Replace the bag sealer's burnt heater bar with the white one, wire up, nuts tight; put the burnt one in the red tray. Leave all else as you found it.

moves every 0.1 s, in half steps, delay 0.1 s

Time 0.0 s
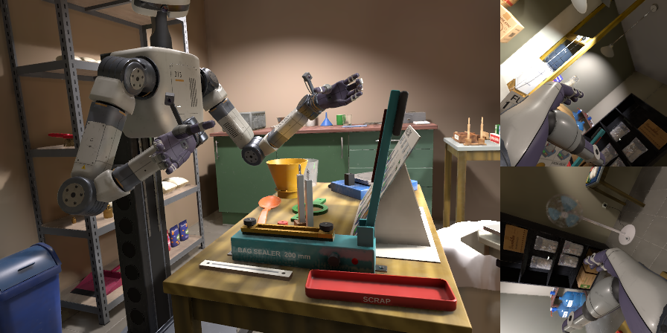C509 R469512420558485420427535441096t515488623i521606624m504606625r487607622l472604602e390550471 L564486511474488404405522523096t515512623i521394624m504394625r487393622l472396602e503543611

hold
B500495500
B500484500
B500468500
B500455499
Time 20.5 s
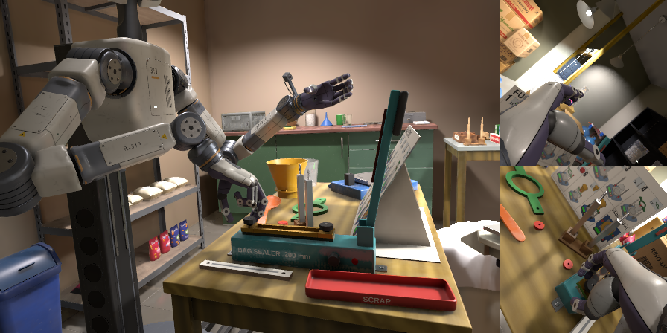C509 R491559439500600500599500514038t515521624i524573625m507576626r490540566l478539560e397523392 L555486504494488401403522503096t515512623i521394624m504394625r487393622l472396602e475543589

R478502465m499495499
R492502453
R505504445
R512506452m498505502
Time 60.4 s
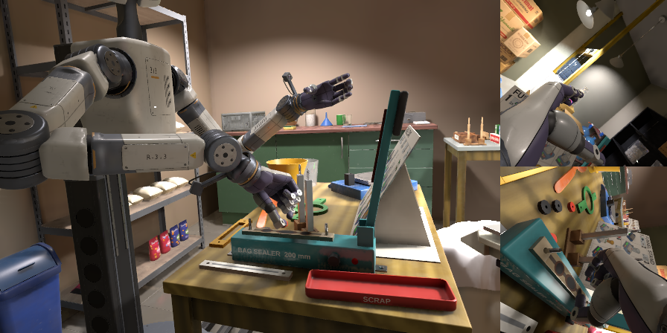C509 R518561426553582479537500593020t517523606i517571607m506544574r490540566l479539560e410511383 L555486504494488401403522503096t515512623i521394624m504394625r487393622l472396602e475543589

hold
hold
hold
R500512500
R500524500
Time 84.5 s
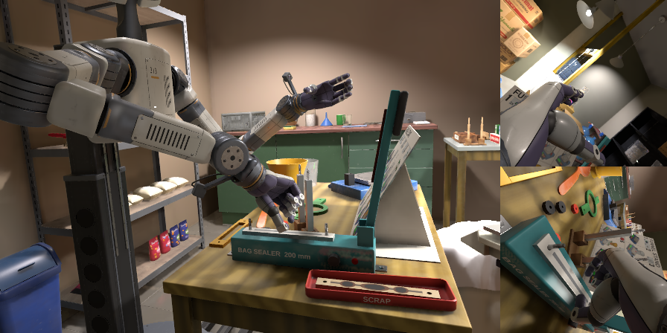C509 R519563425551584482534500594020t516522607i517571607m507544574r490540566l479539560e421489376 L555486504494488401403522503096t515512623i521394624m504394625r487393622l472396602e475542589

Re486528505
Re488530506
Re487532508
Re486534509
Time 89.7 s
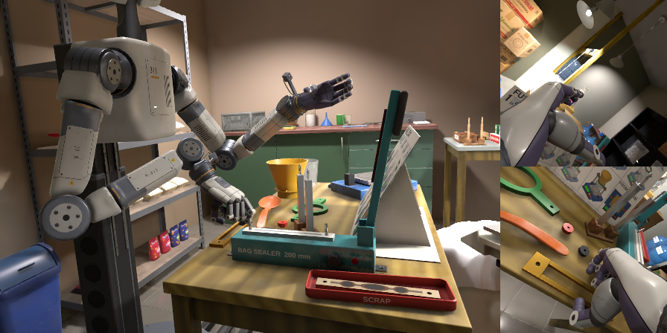C509 R484575471500600500593500464029t517517607i516577607m507544574r490540566l479539560e397552432 L555486504494488401403522503096t515512623i521394624m504394625r487393622l472396602e475542589

hold
hold
R501512498
R500524500
R500526500
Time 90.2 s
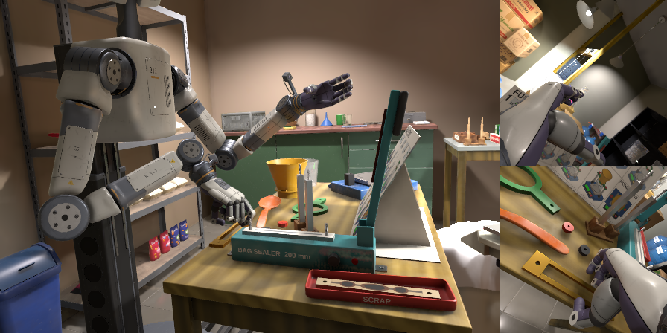C509 R484577471500600500593500464029t517517607i516577607m507544574r490540566l479539560e397552431 L555486504494488401403522503096t515512623i521394624m504394625r487393622l472396602e475542589

R500522500
R500518500
R500514500
R500508500
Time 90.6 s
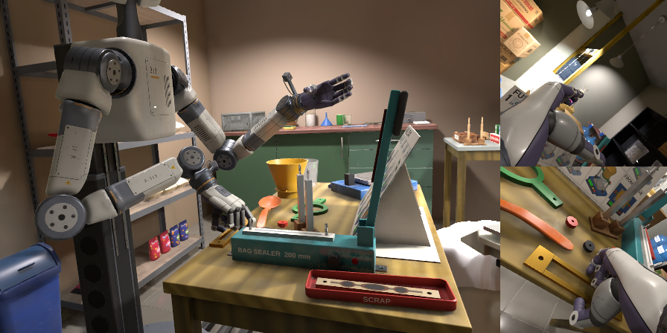C509 R484582471500600500593500464029t517517607i516577607m507544574r490540566l479539560e395551431 L555486504494488401403522503096t515512623i521394624m504394625r487393622l472396602e475542589

hold
Rt499500500
hold
Rt500505500i501495501
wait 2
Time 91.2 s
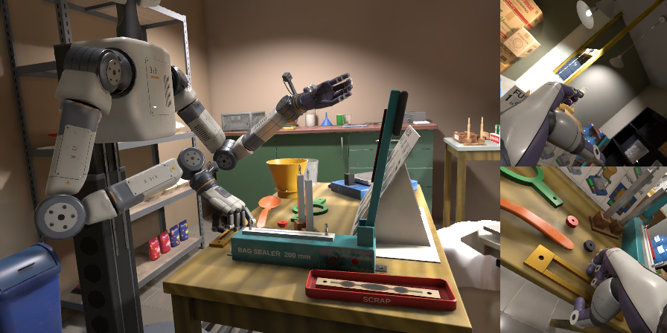C509 R484582471500600500593500464025t516519607i516575607m507544574r490540566l479539560e395551431 L555486504494488401403522503096t515512623i521394624m504394625r487393622l472396602e475542589

Rt500498500i500495500
Ri500495500
Ri501495500
Rt500502499i500499499
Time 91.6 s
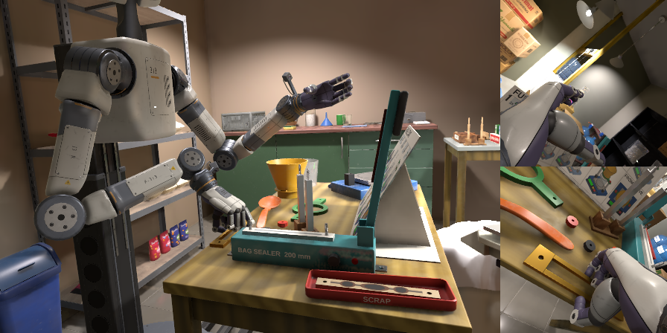C509 R484582471500600500593500464023t516519607i517569607m507544574r490540566l479539560e395551431 L555486504494488401403522503096t515512623i521394624m504394625r487393622l472396602e475542589

Rt501507498i501496498m500500498r500501498l500500498
Rt501511498i501492497m500500497r500500497l501500497
Ri501491497m500500497r500500497
Rt501511497i502489496m500500497r500500497l501501497
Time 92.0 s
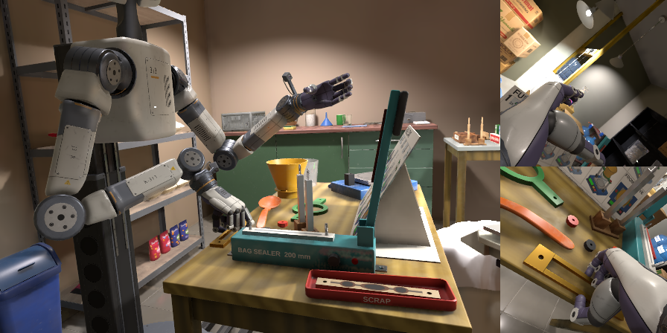C509 R484582471500600500593500464020t517522606i517569607m507544571r490540563l479539557e395551431 L555486504494488401403522503096t515512623i521394624m504394625r487393622l472396602e475542589

R500498500m500500497r500500497
R500494500i502488496m500500497r500500497l500500498
R500486500t500510497m500500497r500500497l500500498
R500480500
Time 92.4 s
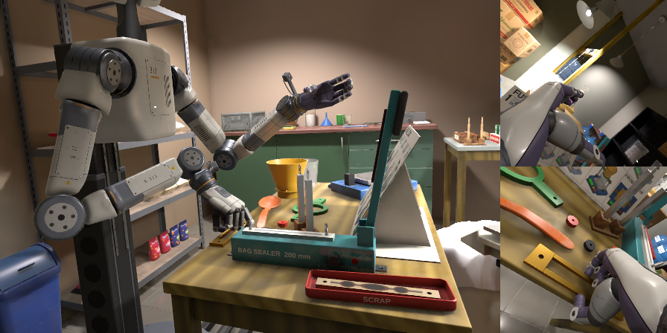C509 R484581471500600500593500464020t517522607i517569608m507544568r490540560l479540555e395551431 L555486504494488401403522503096t515512623i521394624m504394625r487393622l472396602e475542589

R500470500m500500497r500501497l500501498e514502495
R501462498500498500500
R502462494500490503500
R501468488502482504500m500501498r499501499l500501499
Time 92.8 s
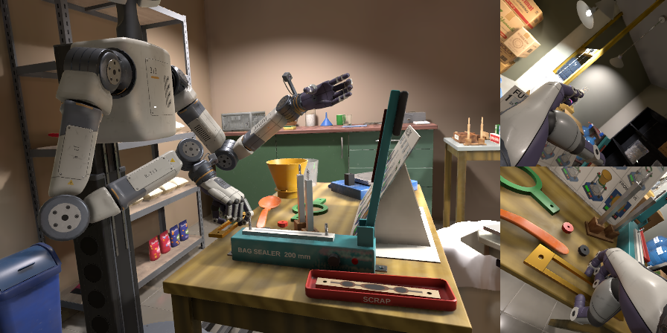C509 R484574470499600500594501467020t517522607i517569608m507544564r490541557l479541552e398552430 L555486504494488401403522503096t515512623i521394624m504394625r487393622l472396602e475542589

R501466481501474506500
R502458477500468507500
R503456472503464507500r500502499l500500499
R502458470504462505500
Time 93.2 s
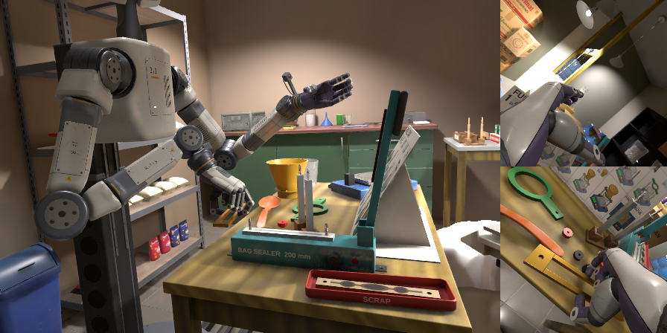C509 R484567467495600500599504485020t517522607i517569608m507545563r490542556l478542552e401549423 L555486504494488401403522503096t515512623i521394624m504394625r487393622l472396602e475542589

R503464465503462502500
R505468462504464498500
R507470456504464495500
R507472453502462494500
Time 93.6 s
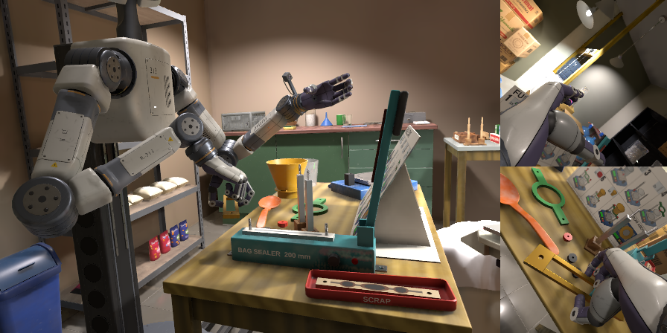C509 R485560459495600501599505512020t517522607i517569608m507545563r490543556l478542551e403541408 L555486504494488401403522503096t515512623i521394624m504394625r487393622l472396602e475542589

R508476451500462493500
R511480451500462493500
R513488451501464496500
R516494447501464498500
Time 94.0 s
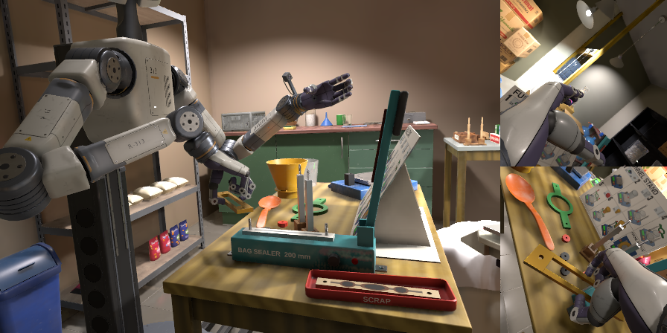C509 R487555449500600500592500538020t517522607i517569608m507545563r490543556l478542551e400526394 L555486504494488401403522503096t515512623i521394624m504394625r487393622l472396602e475542589

R517496446500462500500
R517498448500462500500
R522500452500462500500
R528502458500462500500
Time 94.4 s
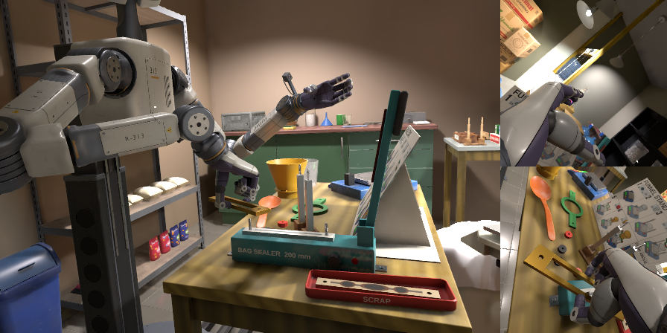C509 R492555437500600500576500565020t517522607i517569608m507545563r490543556l478542551e402511384 L555486504494488401403522503096t515512623i521394624m504394625r487393622l472396602e475542589

R537502465500462500500
R545504475500462500500
R550504479500460500500
R551504480500462500500
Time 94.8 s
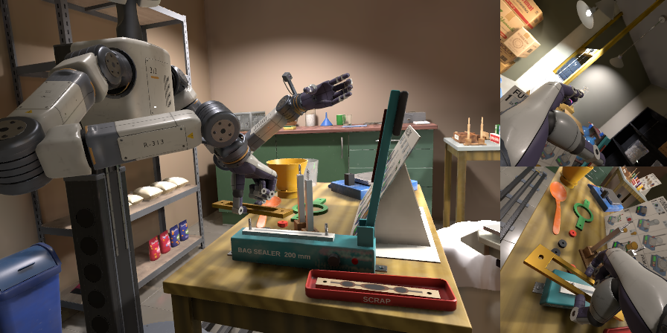C509 R500555431500600500559500581020t517522607i517569608m507545563r490543556l478542551e409513384 L555486504494488401403522503096t515512623i521394624m504394625r487393622l472396602e475542589

R550506482500466500500
R548506485500472500500
R545508488498482499500
R541510490498490499500
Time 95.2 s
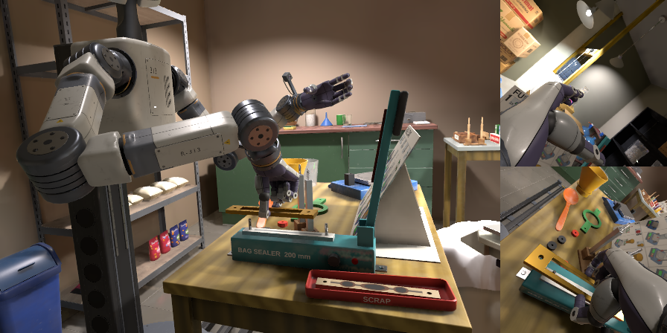C509 R510556428500600500538500592020t517522607i517569608m507545563r490543556l478542551e424518388 L555486504494488401403522503096t515512623i521394624m504394625r487393622l472396602e475542589

R533510492
R526508494
hold
R504502498
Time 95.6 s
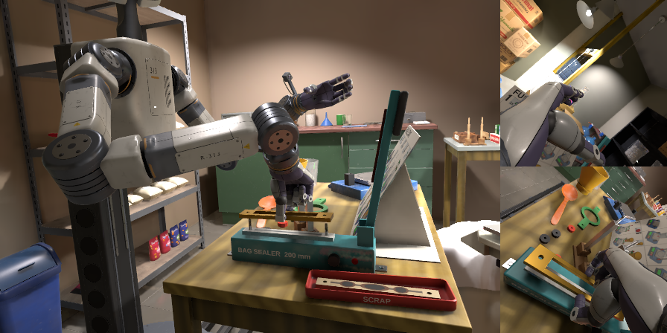C509 R517558426500600500536500593020t517522607i517569608m507545563r490543556l478542551e431520392 L555486504494488401403522503096t515512623i521394624m504394625r487393622l472396602e475542589

hold
R500498500
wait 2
R500502500500498503500
R502506501502498504500
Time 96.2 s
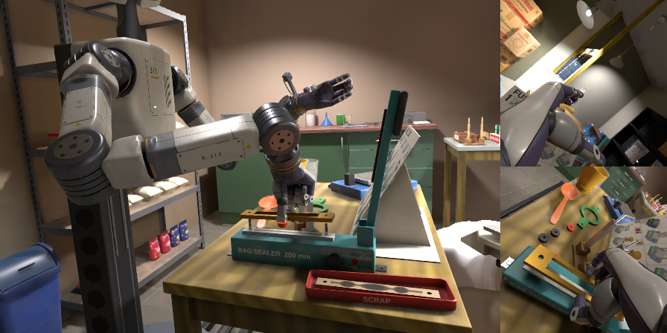C509 R517559426500600500536500593020t517522607i517569608m507545563r490543556l478542551e432520392 L555486504494488401403522503096t515512623i521394624m504394625r487393622l472396602e475542589

R500506503
R499506502t499510496
R500506500
R500508500
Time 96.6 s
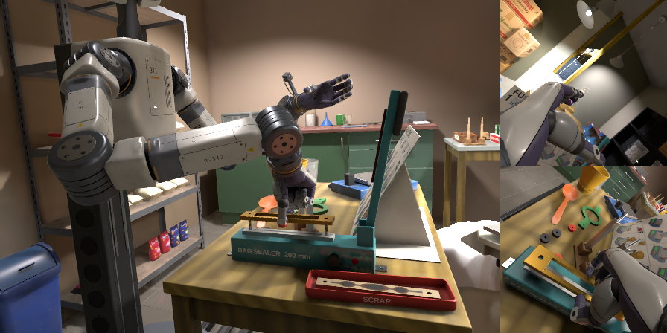C509 R517560426498600501535500594020t516522607i517569608m507545563r490543556l478542551e433521392 L555486504494488401403522503096t515512623i521394624m504394625r487393622l472396602e475542589

R500512500
R500518500
R500522500
R500522500
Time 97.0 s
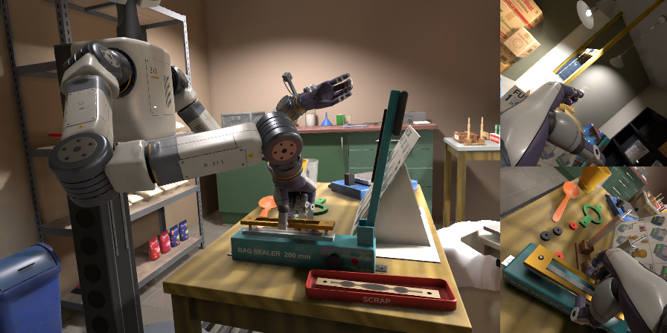C509 R517563426498600500535500594020t516522607i517569608m507545563r490543556l478542551e432522393 L555486504494488401403522503096t515512623i521394624m504394625r487393622l472396602e475542589

R500520500
R500516500
R500508500
hold
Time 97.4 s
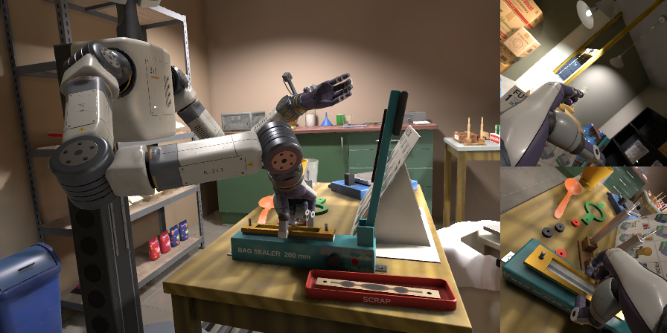C509 R517566426498600501535500594020t516522607i517569608m507545563r490543556l478542551e432523394 L555486504494488401403522503096t515512623i521394624m504394625r487393622l472396602e475542589

hold
Rt500505498i501494498
Rt501500500i500499500
R500500500t500498500i500502500
Rt498495500i499504500
Rt498493500i499507499m500499503r500499502l500499501
R500498500t499496500i499506500m500499507r500496504l501497503
R500492500t501499500i500503500m500498507r500499505l501498505
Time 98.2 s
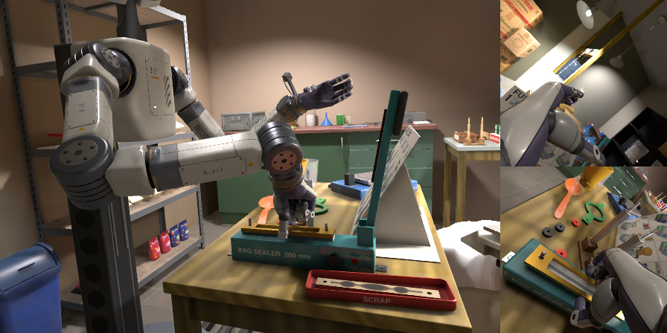C509 R517566426498600501535500594027t515517607i516574608m507545563r490543556l478541551e432523394 L555486504494488401403522503096t515512623i521394624m504394625r487393622l472396602e475543589

R500484500m500500506r500499503
R500478500m500500505r500501504l500500502
R497474500l500500502
R480474500502506501500r500500503
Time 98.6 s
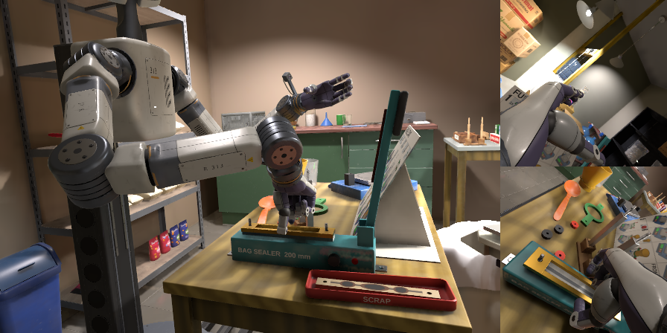C509 R517564426499600500535500594029t516516607i516577608m507544572r490541561l478539556e432522393 L555486504494488401403522503096t515512623i521394624m504394625r487393622l472396602e475542589

R458472504502514501500l501500502
R434468507500520500500r500500502
R423462508500522500500r500499501l500500502
R428466507500522500500r500499501
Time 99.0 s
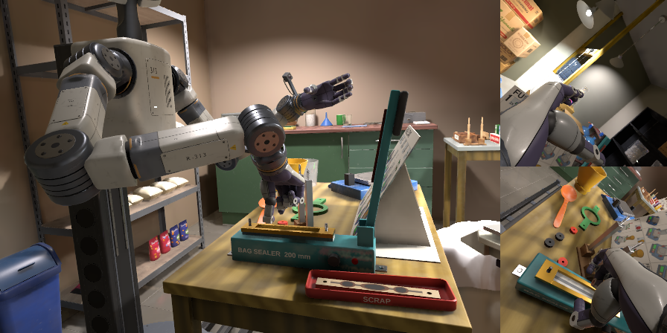C509 R509557427498600501543500590029t516516607i516577608m507544574r490541565l479539558e423519389 L555486504494488401403522503096t515512623i521394624m504394625r487393622l472396602e475542589

R444474506502518501500r500499501l500500501
R469486505
hold
R500500500
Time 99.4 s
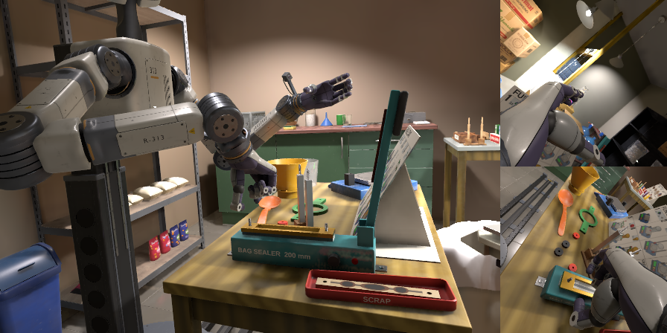C509 R497552428499600501554500584029t516516607i516577608m507544574r490540566l478539559e410511383 L555486504494488401403522503096t515512623i521394624m504394625r487393622l472396602e475542589

hold
hold
Rt501499504i500503506m499500505
Rt502492512i501512514m498505523
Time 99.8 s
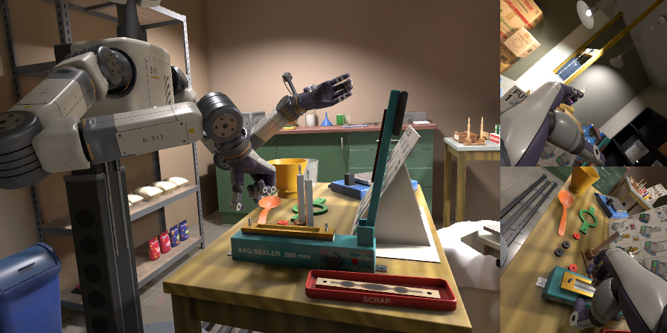C509 R497552428498600502554500584029t516516607i516577608m507544574r490540566l479539559e410511383 L555486504494488401403522503096t515512623i521394624m504394625r487393622l472396602e475542589

Rt500482516i504522516m498528544
Rt496475511i505522509m501552543
Rt498481504i503512502m503550525
Ri504504499m501536506
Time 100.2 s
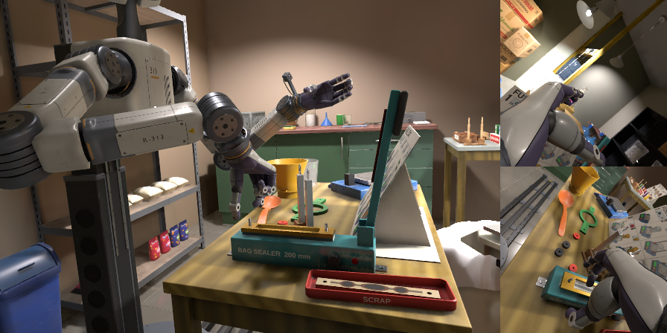C509 R497552428498600502554500584072t516498624i520601625m506570619r490540566l479539559e410511383 L555486504494488401403522503096t515512623i521394624m504394625r487393622l472396602e475542589

Rt501496499m500517500
hold
R499500502500502500500t500505501i501496500m500494500
R495500514500510500500t499511502i500491500m500489500
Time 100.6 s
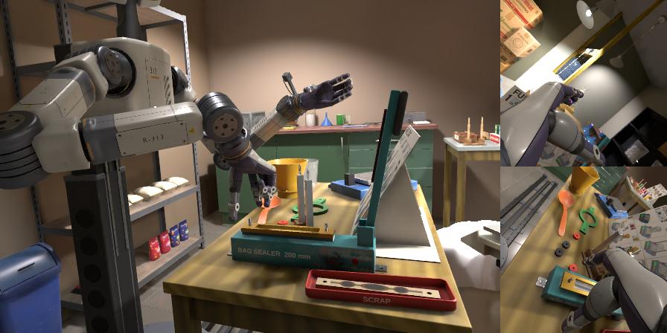C509 R497552428498600502554500584096t516488623i523601626m506606626r490540566l479539559e410511383 L555486504494488401403522503096t515512623i521394624m504394625r487393622l472396602e475542589

R492500529498518499500t499515501m500489500
R487500545498528499500t500512500i500495498m500489500
R482500556499536502500t500509500i500493499m500488500
R481500560499538502500t500511500i500490500m500488500
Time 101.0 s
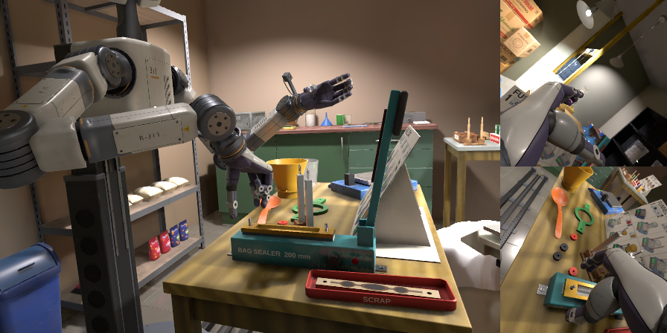C509 R495552434499600501564500577074t515503625i523592626m506592626r490540566l479539559e408510383 L555486504494488401403522503096t515512623i521394624m504394625r487393622l472396602e475542589

R486502561500538500500t500511500i500488500m500488500
R497508559500540500500t500509500i500489500m500488500
R508512555498540499500t500509500i500494500m500494500
R521518552498540499500t500502500i500495500m500496500
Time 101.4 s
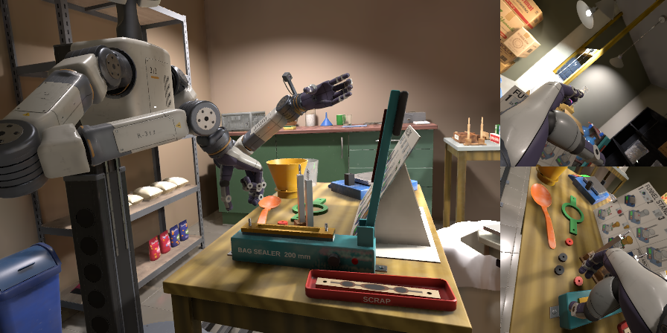C509 R492553446498600501582501557047t515515625i523578626m506576626r490540566l479539559e407516386 L555486504494488401403522503096t515512623i521394624m504394625r487393622l472396602e475542589

R531522549500540500500t500503500i500496500e537586566
R538524550500540500500t500502499i500498499m500497499
R538524547498540499500t501509498i500496499m500495498r500500498l500500499
R535524547498538499500t500502500i500499500m500500499r500501500l501500500
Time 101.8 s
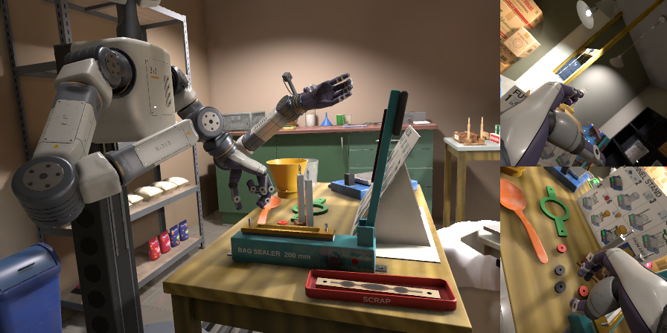C509 R499557458499600501596501527036t515521624i523572625m506572625r490540566l479539559e416536403 L555486504494488401403522503096t515512623i521394624m504394625r487393622l472396602e475542589

R532528545498540499500m500502501r500500501
R527536534498540499500r500500501l500500501
R520542524498536499500
R509542511498530499500
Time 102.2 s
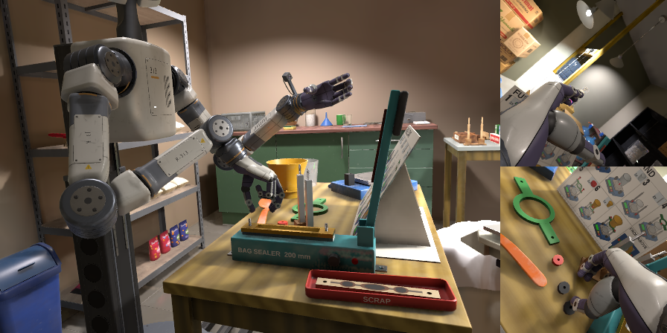C509 R505563466499600501600501502035t515522624i523572625m506572625r490540566l479539559e421545415 L555486504494488401403522503096t515512623i521394624m504394625r487393622l472396602e475542589

R502534504498524499500
R500522500498514499500
hold
R500502500500500500500
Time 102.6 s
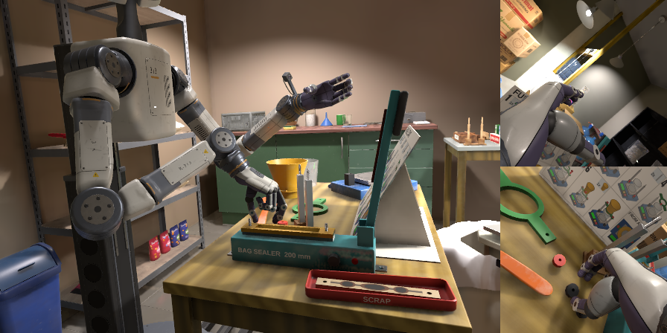C509 R506570468500600500599500484035t515522625i523572625m506573626r490540566l478539560e420549422 L555486504494488401403522503096t515512623i521394624m504394625r487393622l472396602e475542589

R500500500
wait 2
R500512500
R501526498
R500528500
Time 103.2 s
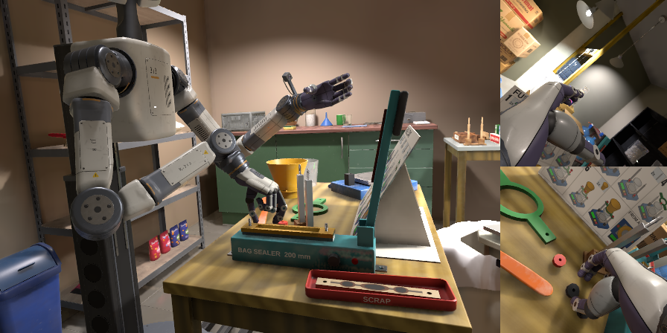C509 R506571468500600500599500484035t515522625i523572625m506573626r490540566l478539560e419549422 L555486504494488401403522503096t515512623i521394624m504394625r487393622l472396602e475542589

R500522500
R500518500
R500514500
R500508500
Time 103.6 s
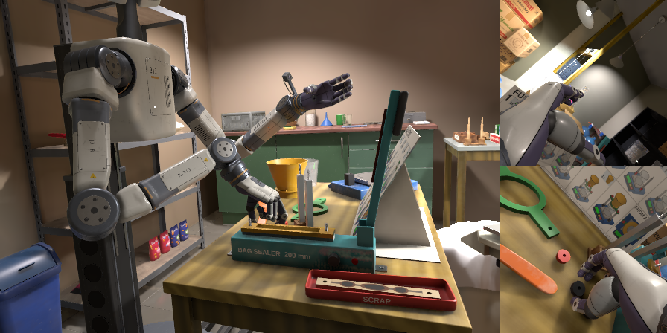C509 R506576468500600500599500484035t515522625i523572625m506573626r490540566l478539560e417549423 L555486504494488401403522503096t515512623i521394624m504394625r487393622l472396602e475542589

hold
hold
hold
Rt500506500i500495500m500494500
hold
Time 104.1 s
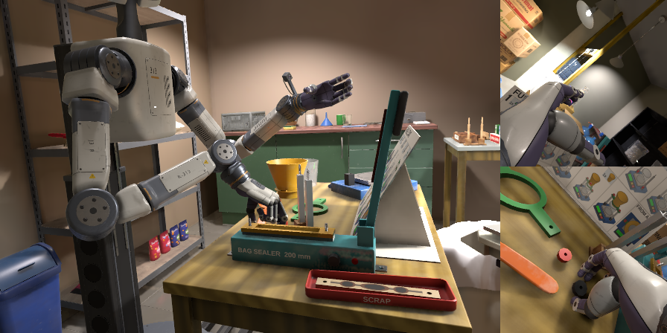C509 R506577468500600500599500484035t515522625i523571625m506572626r490540566l478539560e417549423 L555486504494488401403522503096t515512623i521394624m504394625r487393622l472396602e475542589

Rt500506500i500495500m500494500
Rt500505500i500495500m500494500
Rt500505500i500495500m500494500
Rt500501500i500499500m500499500
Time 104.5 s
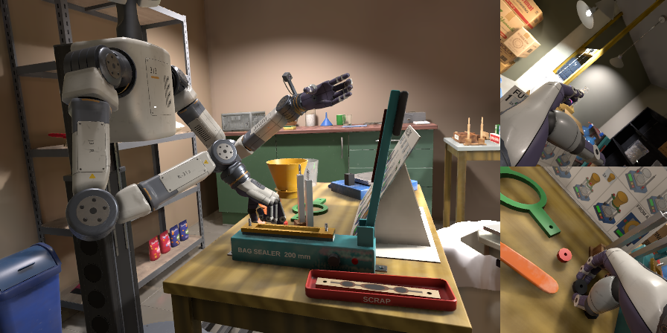C509 R506577468500600500599500484022t515528625i523565626m506565626r490540566l478539560e417549423 L555486504494488401403522503096t515512623i521394624m504394625r487393622l472396602e475542589

Rt500507498i500498499m500498498r500500499l501500499
Rt501512496i500496498m500495497r500500497l501500497
Rt501515495i499494498m500493497
Rr500500497l501500497
